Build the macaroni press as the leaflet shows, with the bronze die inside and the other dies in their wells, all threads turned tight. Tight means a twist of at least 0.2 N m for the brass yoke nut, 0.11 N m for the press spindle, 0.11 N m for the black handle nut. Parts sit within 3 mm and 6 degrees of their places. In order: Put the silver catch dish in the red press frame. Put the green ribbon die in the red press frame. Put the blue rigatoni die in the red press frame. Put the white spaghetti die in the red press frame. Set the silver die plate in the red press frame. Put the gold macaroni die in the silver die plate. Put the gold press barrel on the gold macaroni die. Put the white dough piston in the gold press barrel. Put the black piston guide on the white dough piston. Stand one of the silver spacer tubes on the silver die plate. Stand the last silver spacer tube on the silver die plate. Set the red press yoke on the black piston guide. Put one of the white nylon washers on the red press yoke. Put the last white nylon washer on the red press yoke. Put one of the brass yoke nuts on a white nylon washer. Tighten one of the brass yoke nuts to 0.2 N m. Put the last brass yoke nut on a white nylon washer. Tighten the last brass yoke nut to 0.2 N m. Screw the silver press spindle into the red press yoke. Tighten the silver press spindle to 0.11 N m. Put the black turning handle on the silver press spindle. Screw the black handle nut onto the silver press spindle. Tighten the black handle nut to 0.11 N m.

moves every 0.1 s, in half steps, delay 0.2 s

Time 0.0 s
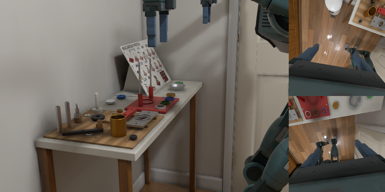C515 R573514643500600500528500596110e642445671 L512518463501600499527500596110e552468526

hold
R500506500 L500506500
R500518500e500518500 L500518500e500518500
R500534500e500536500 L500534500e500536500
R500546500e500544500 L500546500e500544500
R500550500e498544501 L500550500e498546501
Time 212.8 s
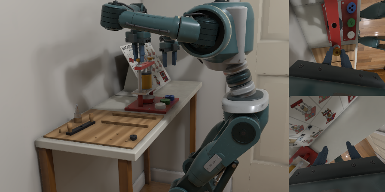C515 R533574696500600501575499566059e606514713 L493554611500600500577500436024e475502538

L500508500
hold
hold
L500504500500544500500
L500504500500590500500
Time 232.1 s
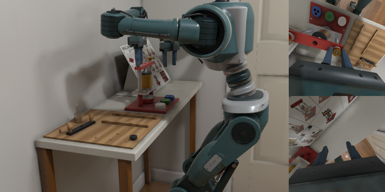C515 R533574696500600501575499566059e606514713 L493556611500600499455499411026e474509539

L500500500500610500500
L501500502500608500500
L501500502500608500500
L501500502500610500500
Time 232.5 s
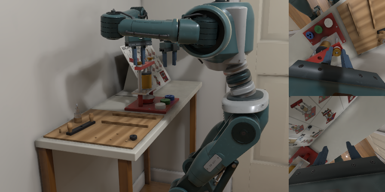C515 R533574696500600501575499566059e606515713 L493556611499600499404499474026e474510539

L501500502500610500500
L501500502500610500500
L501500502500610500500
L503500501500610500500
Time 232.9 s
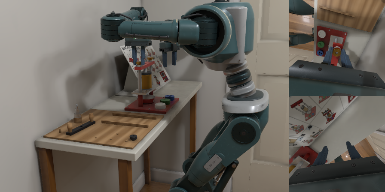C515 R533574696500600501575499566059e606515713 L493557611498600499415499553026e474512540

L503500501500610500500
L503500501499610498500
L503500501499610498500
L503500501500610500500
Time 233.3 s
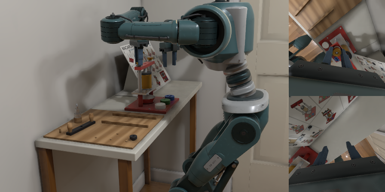C515 R533574696500600501575499566059e606515713 L493557611498600500483500599026e474513540

L502500499500610500500
L502500499500608500500e500500500
L502500499500608500500
L502500499500610500500
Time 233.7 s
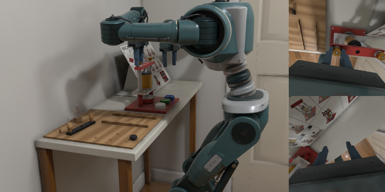C515 R533574696500600501575499566059e606514713 L493557611498600500562501578026e474514539

L502500499498610501500
L502500499498600501500
L502500499500562500500
L502500499500522500500
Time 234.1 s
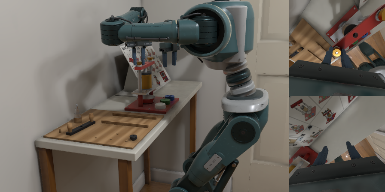C515 R533574696500600501575499566059e606514713 L493557611499600500600501507026e474515540

hold
hold
L500500500500452500510
L500500500500406500509
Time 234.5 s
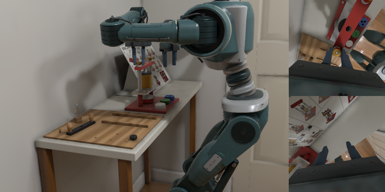C515 R533574696500600501575499566059e606514713 L493557611499600500599501488026e474515539

L502500499500392500500
L500500500499390498500
L500500500499390498500
L500500500500392500500
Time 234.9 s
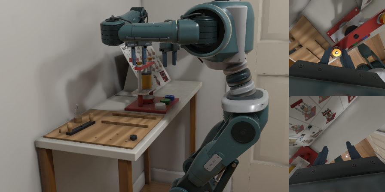C515 R533574696500600501575499566059e606514713 L493557611498600500591501542035e474514540

L500500500500392500500
L499500498500392500500
L499500498500392500500
L500500500500392500500e501490502
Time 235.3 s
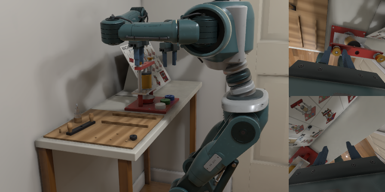C515 R533574696500600501575499566059e606514713 L493557611499600500519501598035e474514540

L500500500500390500500
L500500500500392500500
L500500500500392500500
L500500500500392500500
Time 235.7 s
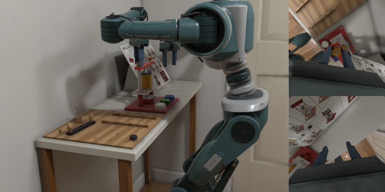C515 R533574696500600501575499566059e606513713 L493557611499600499440500580035e474512539

L500500500500390500500
L500500500500392500500
L500500500500390500500
L500500500500392500500e502486499
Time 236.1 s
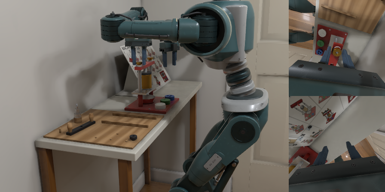C515 R533574696500600501575499566059e606513713 L493557611499600499402499520035e474511539

L500500500500390500500
L500498500500390500500
L500498500500392500500
L500500500500408500480
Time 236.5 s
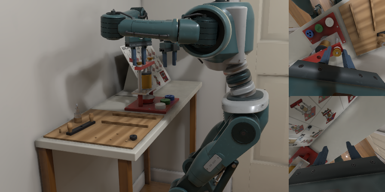C515 R533574696500600501575499566059e606514713 L493557611499600499427499432035e474509539

L500502500500482500500
L500500500500564500500
L500500500500600500500
L500500500500606500500
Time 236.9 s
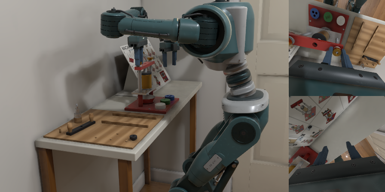C515 R533574696500600501575499566059e606514713 L493557611499600499461499408025e474508539

L500500500500608500500
L500500500500606500500
L500500500500606500500
L500500500500608500500
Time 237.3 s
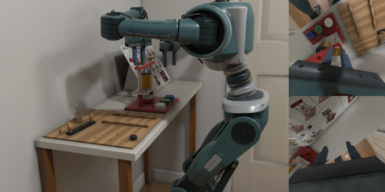C515 R533574696500600501575499566059e606514713 L493557611499600499404499472024e474510539

L500500500500608500500
L500500500500606500500
L501500502500608500500
L501500502500606500500
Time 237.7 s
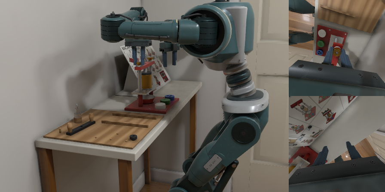C515 R533574696500600501575499566059e606514713 L493557611499600499414499551024e474512539

L501500502500608500500
L502500499500608500500
L502500499500608500500e500500500
L500500500500608500500
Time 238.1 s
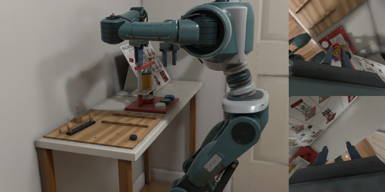C515 R533574696500600501575499566059e606514713 L493557611499600499477500597025e474513540

L498500501500608500500
L500500500500608500500
L500500500500608500500
L500500500500602500500
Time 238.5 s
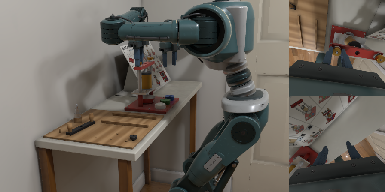C515 R533574696500600501575499566059e606514713 L493557611499600500555501583025e474514539

L501500502500564500500
hold
hold
hold
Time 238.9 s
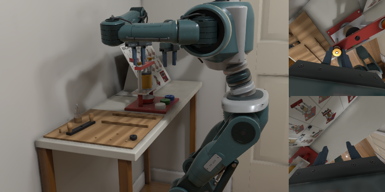C515 R533574696500600501575499566059e606514713 L493557611499600500592501539026e474515540

L500500500500534500500
L500500500500562500500
L500500500500544500500
hold
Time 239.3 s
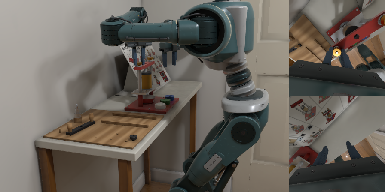C515 R533574696500600501575499566059e606514713 L493557611499600500596501528025e474515540

hold
L500500500500502500512
hold
hold
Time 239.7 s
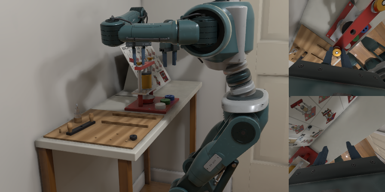C515 R533574696500600501575499566059e606514713 L493557611499600500599501510025e474515540

hold
hold
hold
L500488500
L500476500
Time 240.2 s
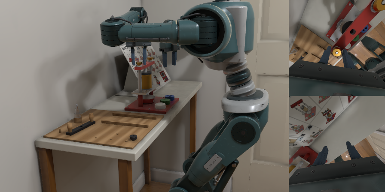C515 R533574696500600501575499566059e606514713 L493557611499600500600501509037e474515540

L494470496500496500500
L485470488500490500500e500464483
L462478473500480500500e499456458
L440488458500470500509
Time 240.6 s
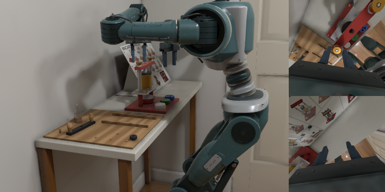C515 R533574696500600501575499566059e606514713 L492552610499600500599501511037e474510538

L428500450500466500500
L422512446500464500500
L424520445500464500500
L427526446500464500500
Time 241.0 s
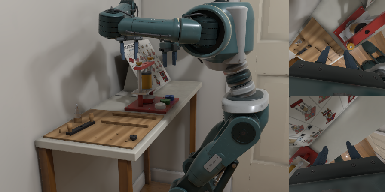C515 R533574696500600501575499566059e606514713 L479550601499600500594501534046e474508525

L425530447500464500500
L425534447500464500500
L430538449498464501500
L430542449498464501500
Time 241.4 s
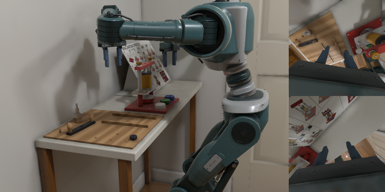C515 R533574696500600501575499566059e606514713 L462556589499600500581500558046e475512514

L431544451500464500500
L431546451500464500500
L433550450500464500500
L436552453501464502500
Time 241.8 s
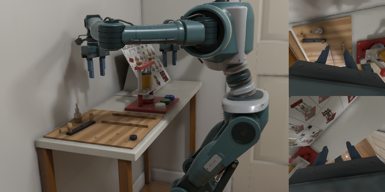C515 R533574696500600501575499566059e606514713 L447565577500600499562501579046e476517508

L442556458499466503500
L449554466498470501500
L467544480500478500500
L483530489501486502500
